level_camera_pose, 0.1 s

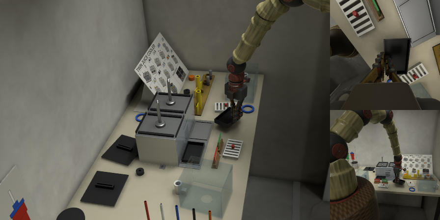R 219 1099 1440, -1 100 0, -73 -1 68, 2. Base. Camera 1164, -6 58 81, 100 10 0
R555775610499600500427499568002 B500500500

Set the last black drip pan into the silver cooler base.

R546774610499600500419499558000
